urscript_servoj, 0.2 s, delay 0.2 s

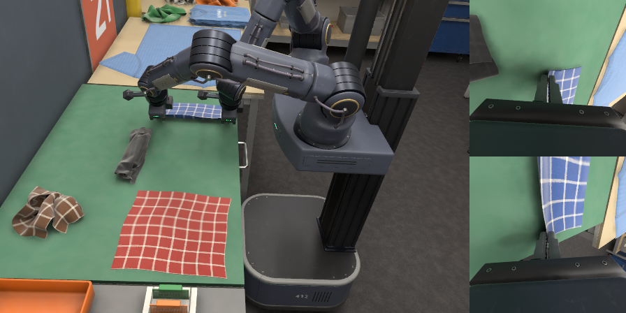R joints -62 69 -26 109 -16 46 58, 326 -62 761, -1 -54 -84, 0 -84 54, 3. L joints 3 72 27 75 -21 36 23, 553 -63 760, 0 -55 -84, 0 -84 55, 3. Torso joints 475. Base. Camera 367 1029 1443, -6 -79 -61, -100 1 7
servoj([-1.0775, 1.2015, -0.4576, 1.8984, -0.2829, 0.7959, 1.0160]) # right
rq_move(248) # right
servoj([0.0561, 1.2493, 0.4658, 1.3044, -0.3710, 0.6281, 0.3956]) # left
rq_move(249) # left
set_torso([0.475])
set_base([0.000, 0.000, 0.0000])

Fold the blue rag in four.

servoj([-1.0914, 1.2125, -0.4633, 1.8914, -0.2842, 0.8096, 1.0280]) # right
rq_move(223) # right
servoj([0.0647, 1.2488, 0.4749, 1.3020, -0.3661, 0.6343, 0.3871]) # left
rq_move(223) # left
set_base([0.000, 0.000, -0.0001])
